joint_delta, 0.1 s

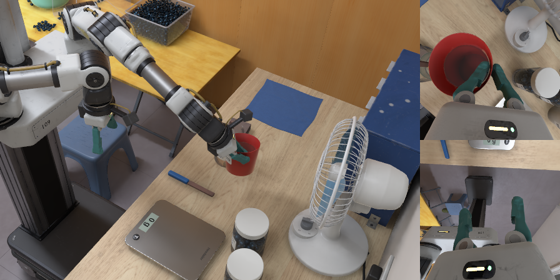R joints 65 55 103 108 127 -89 -151, 420 -151 282, 0 1 -100, 30 -95 0, 72. L joints -34 61 -29 55 -13 45 67, 684 66 174, 54 38 -75, 58 -81 0, 3. Torso joints 748. Camera 998 -701 1069, -33 61 -72, 85 52 5

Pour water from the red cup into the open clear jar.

R500500500501500500500500 L474474482538511507569497
